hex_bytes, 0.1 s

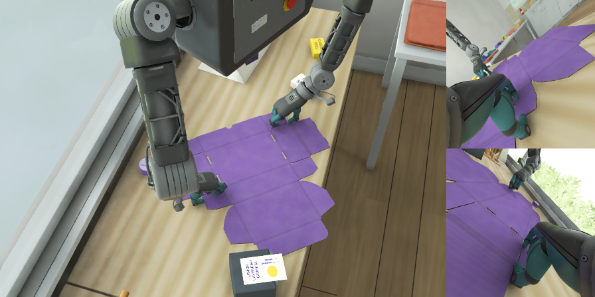R 166 1455 1252, -15 99 5, -90 -12 -41, 22, tips 17 21 107, 17 72 108, 6 44 74, -10 40 66. L -77 1455 957, 7 99 12, -90 12 -41, 22, tips 17 -21 107, 17 -72 107, 6 -44 74, -10 -40 66. Base. Camera 1455, -2 78 62, 100 2 0

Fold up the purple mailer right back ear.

7DB8618077F982A772CD38008008008008008008008008008008008008A67F17F37F27EE77CCBF80A7F37FB800800800800800800800800800800800800
